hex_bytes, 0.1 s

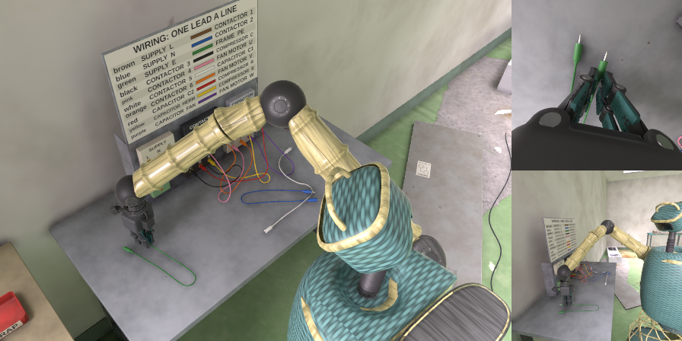R -352 1153 824, -3 100 2, 51 0 86, 10. Base. Camera 1193, 0 72 70, 100 0 0

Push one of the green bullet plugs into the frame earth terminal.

7A78F978380E7F487AFFF800800800
